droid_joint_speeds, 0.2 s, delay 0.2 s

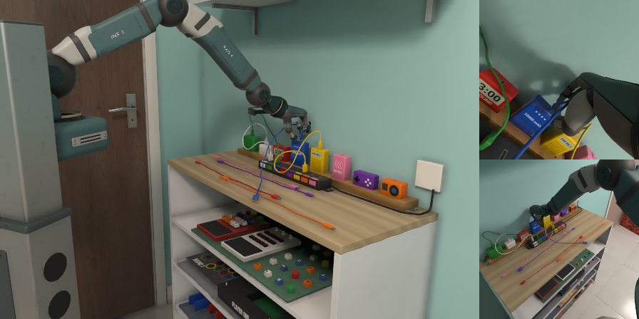R joints 39 54 83 -15 -8, 648 -461 117, 23 -30 -93, 79 -49 36, 2, tips 17 35 107, 18 57 109, 7 46 62. Torso joints 712. Base. Camera -671 -816 376, 89 39 -24, 41 -91 1

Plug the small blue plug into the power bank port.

[0.00, 0.01, 0.00, 0.00, 0.00, 1.00, 0.004, 0.005, -0.001, 0.000, 0.000, 0.000, 0.000, 0.000, 0.000, 0.000, 0.000, 0.000, 0.00]
